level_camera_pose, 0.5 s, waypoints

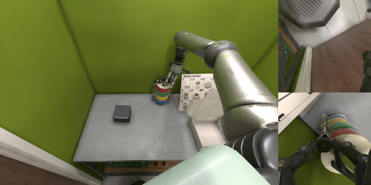R 258 547 656, 0 100 0, -63 0 -78, 20, tips 0 -20 144, 23 87 142, 0 18 146, -23 88 140. L -225 783 -62, 9 98 -20, -52 -12 -85, 126, tips 0 76 145, 23 -74 147, 0 -74 147, -23 -74 147. Base. Head -24 46. Camera 1598, 0 72 70, 100 0 0
R565637414500600500437500422020t500500500i500500500m500500500r500500500 L444696235509598480448488415126t500500500i500500500m500500500r500500500 B500500500 E500500

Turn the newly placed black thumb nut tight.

R565636414500600500419500441024t500498500i500503498m500503500r500503498
